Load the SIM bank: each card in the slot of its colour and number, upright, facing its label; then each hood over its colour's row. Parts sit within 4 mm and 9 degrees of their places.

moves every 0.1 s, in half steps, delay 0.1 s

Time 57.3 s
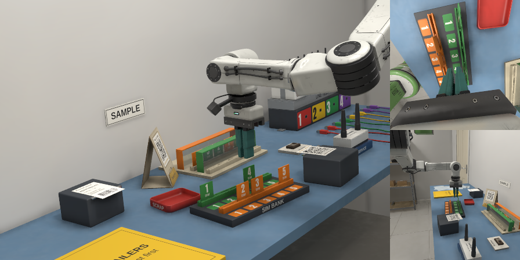C514 R521620649500600500431500573009e576558585

R451488604500494500500
R451494604500494500500e427492586
R451498604500492500500
R451498604499492502500
R453500603501494503500
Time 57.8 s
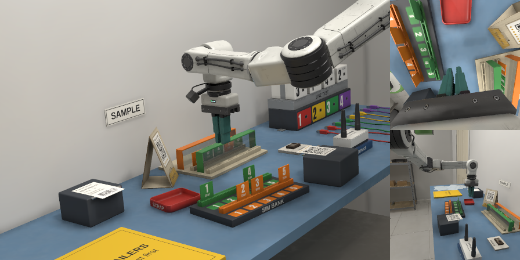C514 R508617676501600500427501568009e556556606

R451504602501494503500
R449508601500494500500
R452516600500494500500e465484613
R454522594
R461530576501498503500
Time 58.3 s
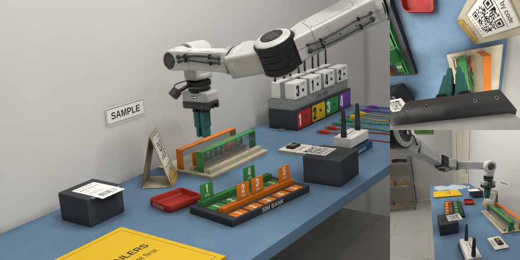C514 R495620703501600500423501564009e544554634

R472538556
R482536530
R489528513
R497516503
R500506500
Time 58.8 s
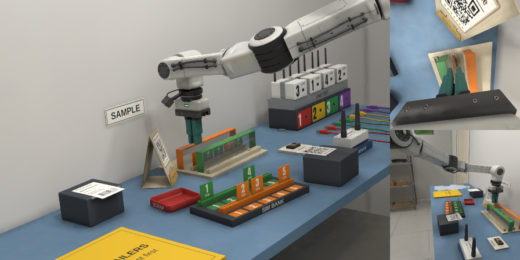C514 R489628713501600500423501564009e543554652

R501502498
hold
hold
R500502500
R500508500
R500514500
